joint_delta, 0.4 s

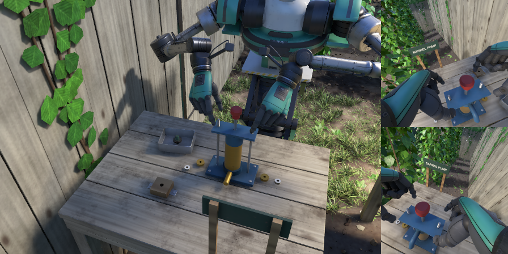R joints 50 51 -37 121 56 -74 58, 499 -120 241, -1 40 -92, 100 2 0, 46, tips 15 5 125, 15 88 126, 6 43 74, -10 40 66, -22 39 60. L joints 82 42 -76 117 -128 70 -94, 497 4 240, 1 -40 -91, -100 -3 0, 46, tips 15 -5 125, 15 -89 126, 6 -43 74, -10 -40 65, -21 -39 59. Torso joints 272. Base. Camera 1278 115 833, -72 -30 -62, -36 93 -3

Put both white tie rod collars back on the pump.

R505497501498503495499499t500500500i500500500m500500500r500500500l500500500 L503500503500505503498501t501501500i500500500m500500500r500500501l500500500 B500500500
